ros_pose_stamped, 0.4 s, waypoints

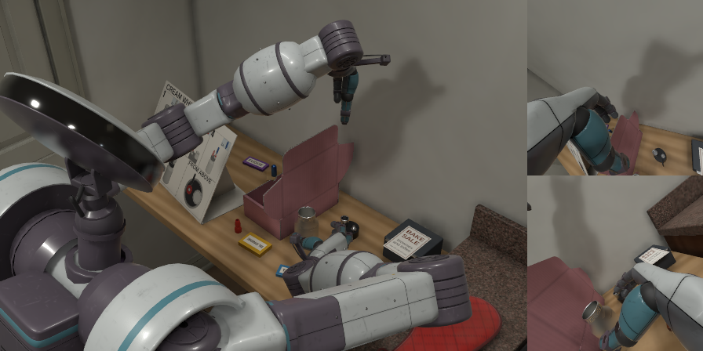R 729 126 112, 45 82 -35, 88 -48 -1, 90, tips 22 3 153, 30 113 155, 6 114 154. L 845 143 450, 0 -1 -100, -75 -66 1, 78, tips 22 -8 153, 34 -106 155, 9 -107 154. Base. Camera -280 -701 1299, 56 57 -60, 69 -72 -3
right_pose: {position: {x: 0.7291, y: 0.1258, z: 0.1118}, orientation: {x: -0.710, y: -0.415, z: -0.487, w: 0.293}}
right_gripper: {position: 0.0902}
right_thumb: {thumb_x: 0.0216, thumb_y: 0.0027, thumb_z: 0.1535}
right_index: {index_x: 0.0296, index_y: 0.1130, index_z: 0.1547}
right_middle: {middle_x: 0.0059, middle_y: 0.1136, middle_z: 0.1544}
left_pose: {position: {x: 0.8451, y: 0.1426, z: 0.4503}, orientation: {x: 0.912, y: -0.410, z: 0.000, w: 0.004}}
left_gripper: {position: 0.0781}
left_thumb: {thumb_x: 0.0218, thumb_y: -0.0084, thumb_z: 0.1532}
left_index: {index_x: 0.0338, index_y: -0.1065, index_z: 0.1546}
left_middle: {middle_x: 0.0086, middle_y: -0.1075, middle_z: 0.1544}
base: {forward: 0.0000, left: 0.0000, turn_left: 0.000}

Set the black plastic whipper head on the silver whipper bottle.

right_pose: {position: {x: 0.7286, y: 0.1263, z: 0.0963}, orientation: {x: -0.722, y: -0.405, z: -0.487, w: 0.277}}
right_gripper: {position: 0.0919}
right_thumb: {thumb_x: 0.0215, thumb_y: 0.0017, thumb_z: 0.1535}
right_index: {index_x: 0.0296, index_y: 0.1141, index_z: 0.1547}
right_middle: {middle_x: 0.0059, middle_y: 0.1140, middle_z: 0.1544}
left_pose: {position: {x: 0.8640, y: 0.1117, z: 0.3555}, orientation: {x: 0.984, y: -0.180, z: 0.003, w: -0.004}}
left_gripper: {position: 0.0760}
left_thumb: {thumb_x: 0.0213, thumb_y: -0.0092, thumb_z: 0.1532}
left_index: {index_x: 0.0338, index_y: -0.1061, index_z: 0.1546}
left_middle: {middle_x: 0.0087, middle_y: -0.1059, middle_z: 0.1544}
